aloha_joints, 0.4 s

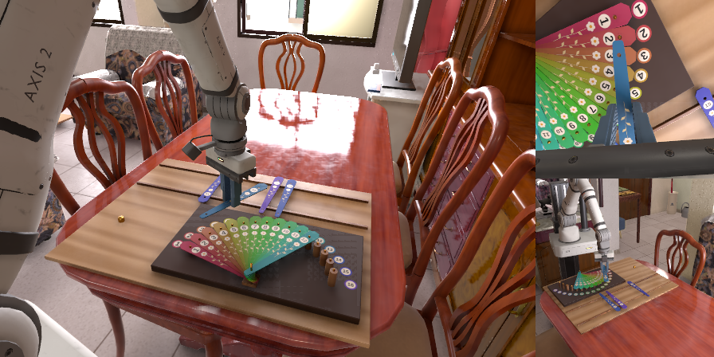R joints -12 34 110 0 36 26, 554 108 105, 1 0 -100, 24 97 1, 19. Torso joints 482. Base. Camera 76 -258 513, 75 43 -51, 51 -86 3
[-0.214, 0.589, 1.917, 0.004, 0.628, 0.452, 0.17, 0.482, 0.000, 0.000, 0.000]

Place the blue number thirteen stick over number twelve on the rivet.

[0.016, 0.517, 2.080, 0.001, 0.543, 0.423, 0.13, 0.482, 0.000, 0.000, 0.000]
